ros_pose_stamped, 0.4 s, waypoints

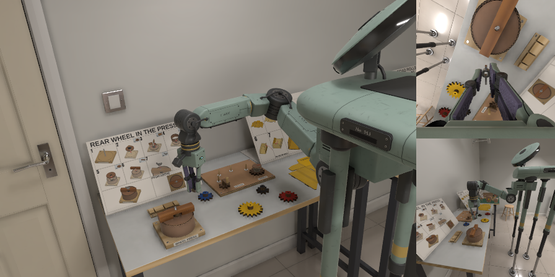R 536 358 144, 0 -1 -100, 87 49 -1, 16. Base. Camera -441 673 743, 86 -33 -38, -39 -92 -8
pose: {position: {x: 0.5364, y: 0.3583, z: 0.1440}, orientation: {x: 0.505, y: 0.863, z: -0.003, w: 0.000}}
gripper: {position: 0.0156}
base: {forward: 0.0000, left: 0.0000, turn_left: 0.000}

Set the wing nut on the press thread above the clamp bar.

pose: {position: {x: 0.5137, y: 0.4377, z: 0.1296}, orientation: {x: 0.486, y: 0.874, z: 0.000, w: -0.002}}
gripper: {position: 0.0088}
base: {forward: -0.0001, left: 0.0001, turn_left: 0.000}
